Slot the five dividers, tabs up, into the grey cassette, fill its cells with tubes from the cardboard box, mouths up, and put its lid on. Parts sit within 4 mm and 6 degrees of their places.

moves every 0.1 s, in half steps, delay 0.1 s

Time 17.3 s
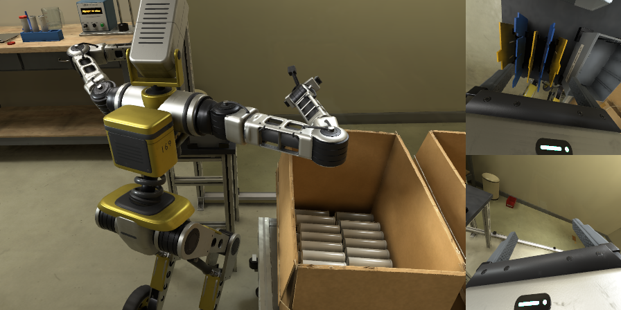C531 R558634572519527595579439502110e554624448 L425657609500600500600500495110e353605601

hold
hold
hold
R505502483494504509500 L500506498500500500473
R513504460487510518500 L502514498502498500460
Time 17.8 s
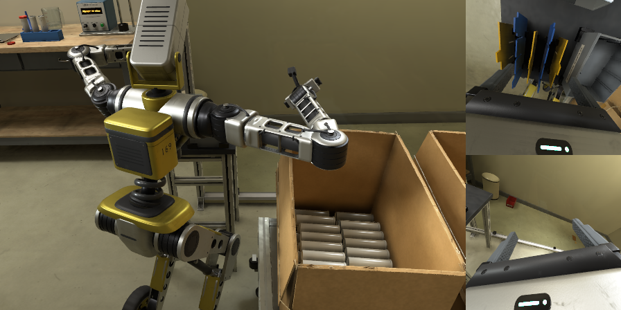C531 R558634572519528594580440502110e554623448 L425657609500600500600500495109e353605601

R522508435477518526500 L502516498502498500460
R527510415469522537500 L502516498500500498460
R530514398462524544500 L500516498500500498472
R532518386459528548500 L500516498500500500492
R533528380459528548500e471504470 L502522500
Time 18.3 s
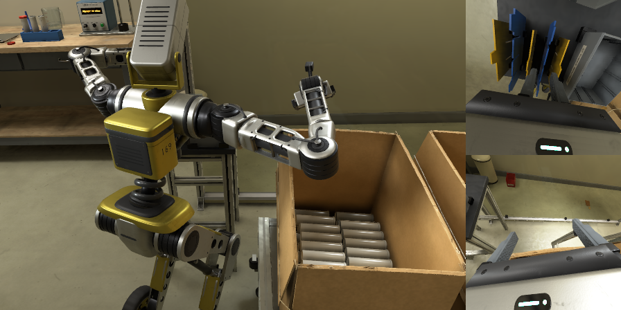C531 R566637549522559578595468498110e546623438 L425661609500600500600500496021e353606601

R532540378461526546500e472504475 L500530500
R531552382464524542500e470498472 L500542500
R530562386467524539500e470492474 L500550500
R529572391469522535500e472492477 L500544500
R526582399472524534493e478490484 L500530500500500500492
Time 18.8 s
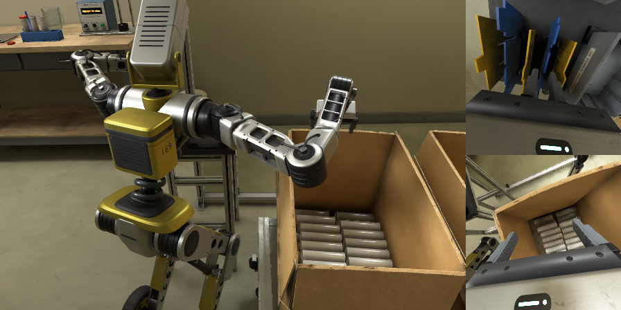C531 R575652514505588547597507477110e536622429 L425673609500600500600500496021e354610603

R522598421474534532500e491486494 L500516500
R515610448474542530488e504484503 L500504500500500500478
R507616483477552526500e520488514
R501616518482558521489 L500496500
R495614542485560516500 L500478500
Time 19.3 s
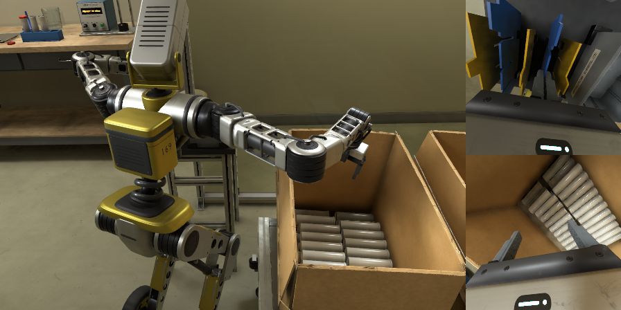C531 R578679504495596529578522441082e536620430 L425675609500600500600500496002e354611603

R491610553485560514488 L500456500
R488608559486560512500 L500428500
R487608561488562512489 L502404502
R487606561488562512500 L502390500e504458491
R490606559488558512493 L506392499e512452492
